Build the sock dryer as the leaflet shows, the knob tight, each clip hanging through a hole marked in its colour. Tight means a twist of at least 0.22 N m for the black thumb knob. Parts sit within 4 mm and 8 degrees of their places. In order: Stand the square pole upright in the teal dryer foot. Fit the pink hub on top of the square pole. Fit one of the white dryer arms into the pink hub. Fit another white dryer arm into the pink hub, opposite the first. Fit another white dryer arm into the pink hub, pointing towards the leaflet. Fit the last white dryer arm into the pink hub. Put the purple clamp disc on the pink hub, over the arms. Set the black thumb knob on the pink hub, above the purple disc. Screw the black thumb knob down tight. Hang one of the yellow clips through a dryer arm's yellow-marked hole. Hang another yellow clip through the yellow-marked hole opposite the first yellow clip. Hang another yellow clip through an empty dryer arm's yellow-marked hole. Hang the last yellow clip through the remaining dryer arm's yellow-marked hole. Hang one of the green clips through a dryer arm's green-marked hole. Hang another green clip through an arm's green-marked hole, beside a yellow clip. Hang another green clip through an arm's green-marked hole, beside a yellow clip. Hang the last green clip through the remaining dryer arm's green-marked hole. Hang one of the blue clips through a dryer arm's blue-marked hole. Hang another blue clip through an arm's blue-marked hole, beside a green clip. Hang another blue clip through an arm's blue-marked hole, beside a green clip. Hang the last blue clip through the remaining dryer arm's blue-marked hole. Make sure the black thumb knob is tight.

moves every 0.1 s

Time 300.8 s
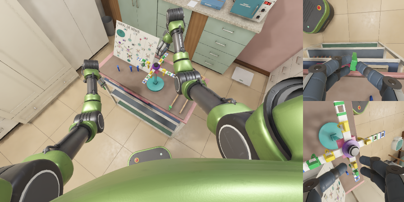C564 R515653409458586472445451432023t500480645i512519646m488519646e541619329 L407698380511599494424512564007t500512645i512489647m488487646e432636286

hold
hold
hold
hold
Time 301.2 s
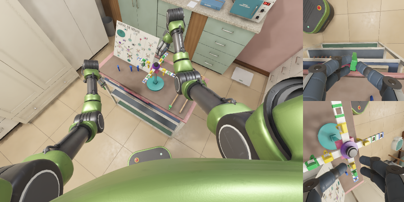C564 R515652410458586473445452432023t500480645i512519646m488519646e541619330 L407697381511599494424512564007t500512645i512489647m488487646e432636288

hold
hold
hold
hold
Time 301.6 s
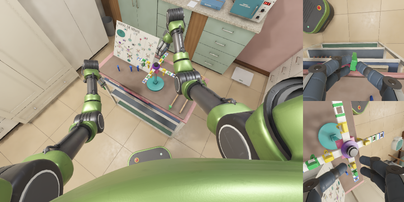C564 R515652409458586473445452432023t500480645i512519646m488519646e541619330 L407697381511599494424512564007t500512645i512489647m488487646e432636287

R513497500499500503500 L516489499500499501500
R524496503498501505500 L532479501500498501500
R525495504498501505500 L550470503499497502500
R517496502 L560466503500497502500
